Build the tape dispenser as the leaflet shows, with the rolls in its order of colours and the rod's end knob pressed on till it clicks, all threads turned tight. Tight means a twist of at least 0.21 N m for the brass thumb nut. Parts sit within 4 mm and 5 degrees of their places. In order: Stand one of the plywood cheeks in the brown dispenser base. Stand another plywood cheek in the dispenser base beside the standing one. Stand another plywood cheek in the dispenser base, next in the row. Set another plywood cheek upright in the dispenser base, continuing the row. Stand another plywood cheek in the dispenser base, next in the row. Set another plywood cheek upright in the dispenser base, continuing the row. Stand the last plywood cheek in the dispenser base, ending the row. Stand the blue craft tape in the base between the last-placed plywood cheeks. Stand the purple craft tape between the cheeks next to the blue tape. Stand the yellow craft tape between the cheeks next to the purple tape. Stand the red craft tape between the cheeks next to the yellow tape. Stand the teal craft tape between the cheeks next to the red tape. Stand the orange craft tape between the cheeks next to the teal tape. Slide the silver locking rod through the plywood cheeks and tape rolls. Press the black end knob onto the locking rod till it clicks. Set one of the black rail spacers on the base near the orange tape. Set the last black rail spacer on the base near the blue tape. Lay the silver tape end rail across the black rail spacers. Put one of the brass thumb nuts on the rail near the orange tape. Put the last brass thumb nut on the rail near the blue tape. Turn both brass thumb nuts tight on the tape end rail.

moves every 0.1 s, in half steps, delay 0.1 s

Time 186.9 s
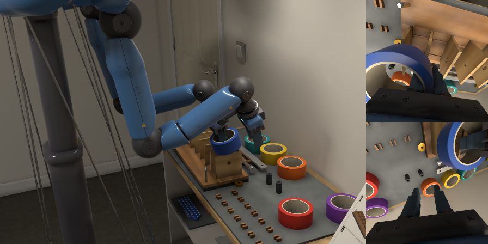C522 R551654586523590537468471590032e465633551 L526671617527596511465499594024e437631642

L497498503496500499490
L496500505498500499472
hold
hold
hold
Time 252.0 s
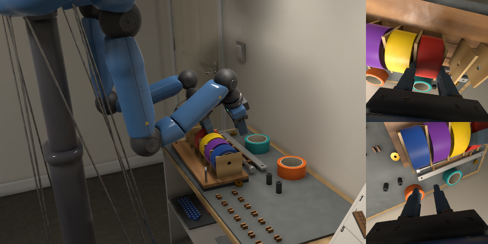C522 R541653611524590537470471591032e463633554 L514671653529595506469503595048e419633651

hold
R509510516499496496500 L500500500500500500510
R521522537498492493500 L500500500500500500504
R534532559495490490500
R543540575495486485500
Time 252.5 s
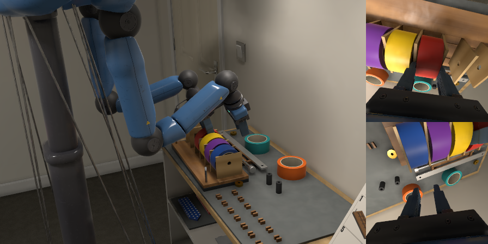C522 R544657616526589537466473590032e466632556 L514671653529595506469503595048e419633651

R547544581495484483500
R547544583495484483500 L500494500
R547544583493484483500 L500472500
R547544583493484483500 L501448503498500499500
R545542582495484483500 L509444512492500497500
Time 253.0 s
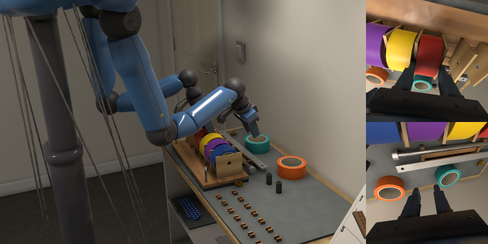C522 R556668636533588536451483586032e475629565 L514669653529595506469503595052e419633651

R545542582496484482500 L519450524486498493500
R547544583496484482500 L533458539479498488500
R544540578495486483500 L540466548473500486500
R535530562496488488500 L536474543477500487500
R524520540496492492500 L525482530484500490500
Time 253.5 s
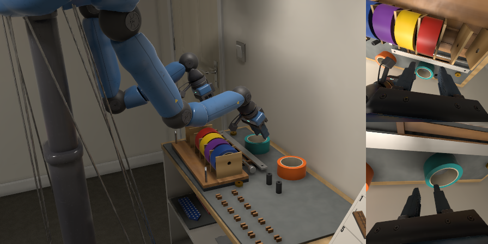C522 R569681660541583537437497577032e490619584 L521655662538592489470523592052e428633653

R511510521498496495500 L512490515491500495500
hold
hold
hold
hold
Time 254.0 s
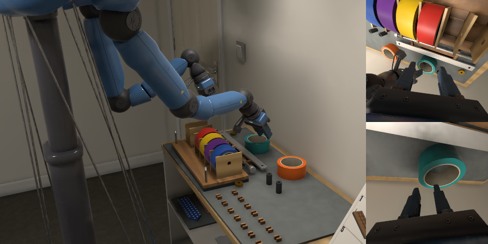C522 R571683664543583537435500576032e492617587 L524654665541590484471529591052e429633654

hold
R502502501
L502502501
hold
R500498500
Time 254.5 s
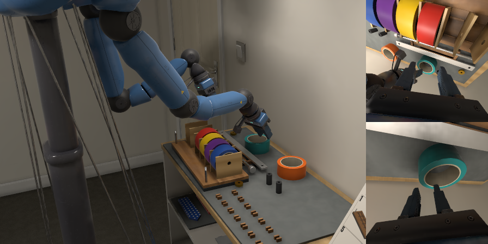C522 R572683664543583537435500576032e492617587 L524654665541590484471529591052e429633654

hold
hold
R501522498
R501544498
R501552496
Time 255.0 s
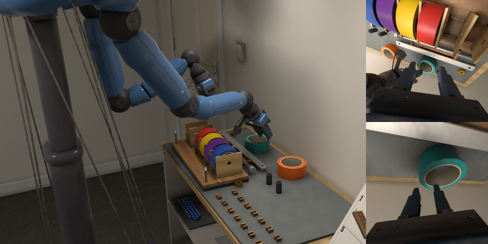C522 R572685664543583537435500576032e492616587 L524654665541590484471529591052e429633654

R501546498
R499526497
hold
hold
R500498500500500500468
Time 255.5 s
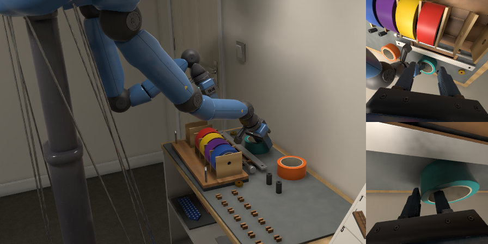C522 R572694663543583537435500576032e495613590 L524654665541590484471529591052e429633654

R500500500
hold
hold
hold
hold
